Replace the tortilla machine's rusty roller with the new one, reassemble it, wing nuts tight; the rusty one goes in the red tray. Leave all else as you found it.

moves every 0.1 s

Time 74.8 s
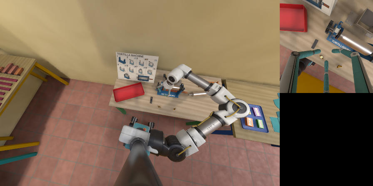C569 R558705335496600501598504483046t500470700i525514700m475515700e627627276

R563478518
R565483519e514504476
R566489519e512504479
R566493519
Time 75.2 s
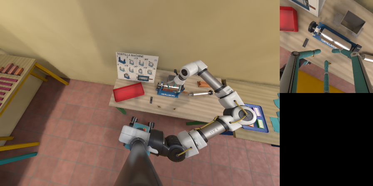C569 R578699341496600501598504483046t500470700i525514700m475515700e632628268

R567498519
R565503519
R560512518
R551521515
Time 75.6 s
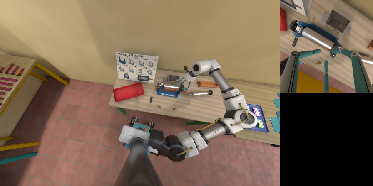C569 R599701348496600501598504483046t500470700i526514700m475515700e634631264

R534528509
R518529504
R506525501
R500520500e501506500
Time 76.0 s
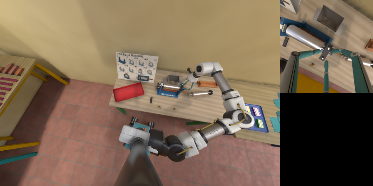C569 R608709350496600501598504483046t500470700i526514700m475515700e635635264

R498513499
R498508500
hold
hold
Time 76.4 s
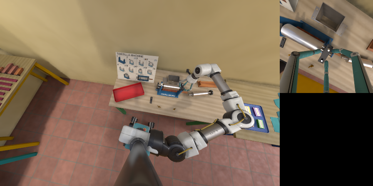C569 R608713350496600501598504483046t500470700i526514700m475515700e635635264

hold
R499499499t500503500i496498500m503499500
Rt500505500i495497500m504497500
Rt500505500i495497500m504497500
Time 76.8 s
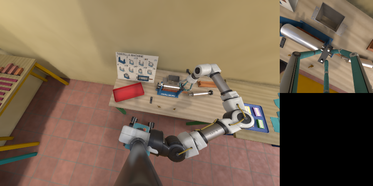C569 R608713350496600501598504483038t500474700i522512700m478513700e635635264

Rt500505500i495497500m504497500
Rt500505500i495497500m505498500
Rt500505500i494497500m505498500
Rt500500499i499499499m505497500
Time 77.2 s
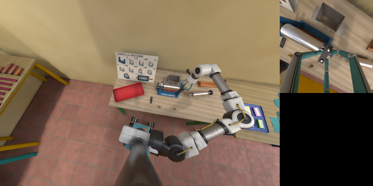C569 R608713350496600501598504483030t500478700i518511700m482511700e635635264

Rt500499500m504497500
Rm505496499
Rm505496499
Rm505496499
hold
Rm505496499
hold
Rm504495499
Rm504495499
hold
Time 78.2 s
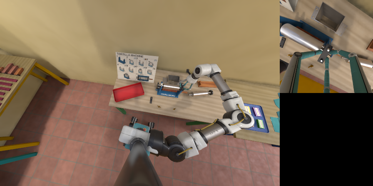C569 R608713350496600501598504483026t500476700i518510699m489509700e635635264

Rm505495499
hold
Rm505494499
Rm505494499
Rm505494499
Rm506493498
Rm506493498
Rm506493498
hold
Rm506493498
Rt500505499i497498499m505493497
Rt500509497i491495497m510490494
Rt500512496i488493496m514488493
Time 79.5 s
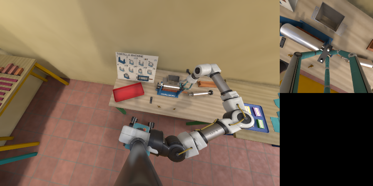C569 R608713350496600501598504483022t500477700i515509699m493509700e634635264

Ri491494497
Ri496494498m510487495
Ri498493499m507486496
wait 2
R498492500
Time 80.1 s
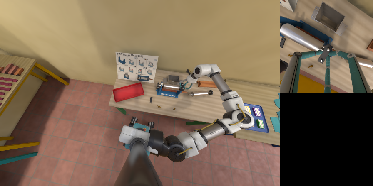C569 R608713350497600501598504483017t500477699i511509698m497508699e634635264

R498485500i498493498m506485495
R497477500
R498470497
R502467485i499493498m505485495
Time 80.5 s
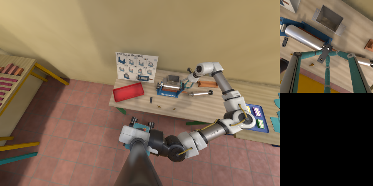C569 R608707350497600501598504483017t500477699i511508698m497508699e634634263

R508468469
R514479450i499494499m503486496
R519493438
R520513435i499496499m502486497e519518437
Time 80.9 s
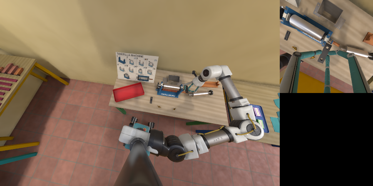C569 R613701335497600501598504483017t500475699i513506698m498506698e639634251

R519530438e516524438
R515545447e512525445
R512557456
R508565467i499495499m502487497
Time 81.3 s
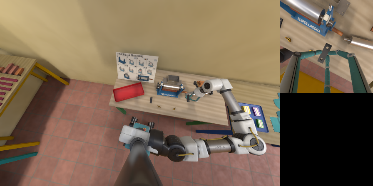C569 R618716320497600501598504483017t500475699i512506697m497506699e643642234

R506569475
R503570483
R502569488
R501561493
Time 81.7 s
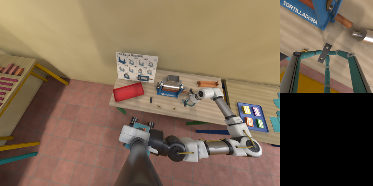C569 R619739314496600501598504483017t500475699i512506697m497506699e644649229

R500550495e500510505
R499535497e500505505
R498523499
R499513499
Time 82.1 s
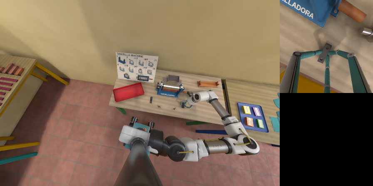C569 R620750313496600501598504483017t500475699i512506697m497506699e644651231

R499508500t500510498i500496500m503493499
R499504499t500503499i500499500m500497499
Rt500499500i501500500m499500500
Rt500499500i501501500m498500500
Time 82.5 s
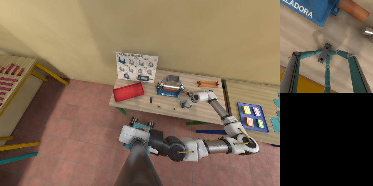C569 R620752313496600501598504483019t500473700i513506698m498507698e644651231

Rt500499500i502501500m497501500
Rt500498500i502501500
Rt500495500i506503500m491503501
Rt500492500i509506501m480507501
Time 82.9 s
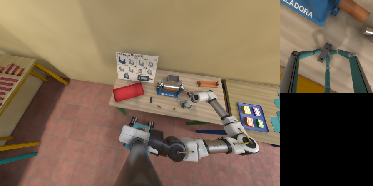C569 R620752313496600501598504483028t500469700i518509698m493509698e644651231

Rt500495500i509506501m473510501
Rt500499500m474509500
Rt500503500i504503501m481507500
Rt500504500
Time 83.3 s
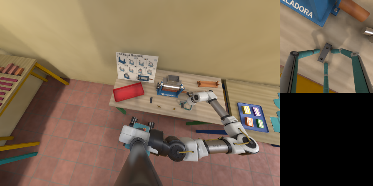C569 R620752313496600501598504483053t500468700i524513699m465518698e644651231

Rt500504500i503503502m495502501
Rm500500502
Rt500501500m503498502
Ri503503501m505497501
Ri503503501m507497501
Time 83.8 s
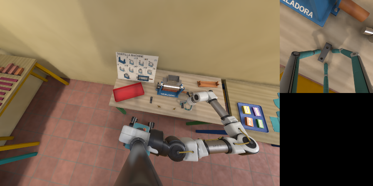C569 R620752313497600501598503483053t500471700i525514700m464519700e644651231

R499500500m509496500
R499495500m510496500
R499487500500501500500t500503500i498499500m504499500
R499470500500505500500t500505500i496497500m504499500
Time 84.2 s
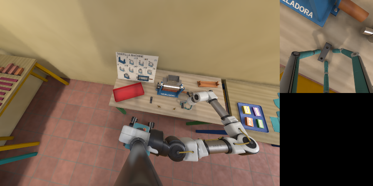C569 R620751313497600500598503483047t500471700i527516700m473515700e644651231

R498452501500511500500t500501500i497498499m502499499
R496437504500516500500t500505499i493495498m509495498
R495430506500520499500t500501500i498499500m502499500
R493427511500522499500t500502500i497498500m502499500e498483504
